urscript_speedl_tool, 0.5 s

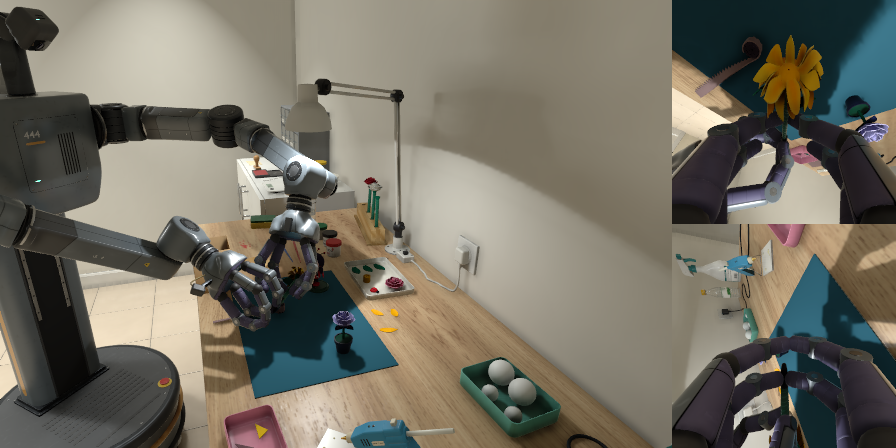R -132 508 784, 79 50 -36, -46 86 21, 0, tips 22 0 168, 22 14 169, -22 10 160, -22 -10 161. L -110 486 853, -14 87 -48, 96 0 -29, 0, tips 22 11 174, 22 -9 174, -22 -39 178, -22 41 178. Camera 599, 0 36 93, 100 -1 0

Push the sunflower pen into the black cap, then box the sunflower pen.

speedl(in_tool([0.002, 0.000, 0.001, 0.00, 0.00, 0.00]), a=5) # right
rq_move(255) # right
set_thumb([0.000, -0.031, 0.018]) # right
set_index([0.000, 0.038, 0.018]) # right
set_middle([0.000, 0.022, 0.013]) # right
set_ring([0.000, -0.023, 0.012]) # right
speedl(in_tool([0.000, 0.000, 0.000, 0.00, 0.00, 0.00]), a=5) # left
rq_move(255) # left
set_thumb([0.000, 0.000, 0.000]) # left
set_index([0.000, 0.000, 0.000]) # left
set_middle([0.000, 0.000, 0.000]) # left
set_ring([0.000, 0.000, 0.000]) # left
